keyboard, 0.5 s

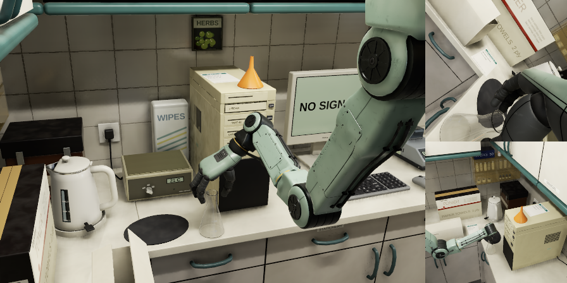R 11 619 1084, -10 97 24, -93 0 -37, 58, tips 19 18 149, 31 95 150, 8 95 150, -14 48 80. Camera 758, 1 38 93, 100 -1 0

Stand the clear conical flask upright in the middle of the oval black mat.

> f5 w2 x9 thumb 1 5 0 index 0 -6 0 middle 0 -5 0 ring 0 0 -1
